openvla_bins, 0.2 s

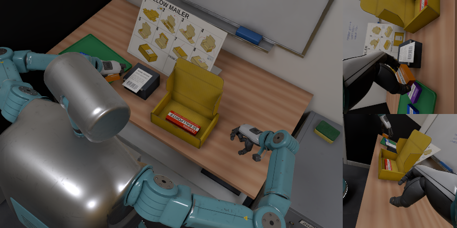R 240 113 1273, -30 53 79, -40 -82 40, 28, tips 15 17 124, 15 77 125, 7 43 74. L -247 -165 1430, -17 11 98, -94 27 -20, 55, tips 15 -12 124, 21 -82 126, 4 -83 125. Base. Camera 1991, 4 -55 -83

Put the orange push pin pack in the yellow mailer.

128 128 128 128 128 128 74 128 128 128 128 128 128 128 128 128 154 148 116 134 145 151 108 128 128 128 128 128 128 128 128 128 128 128 128
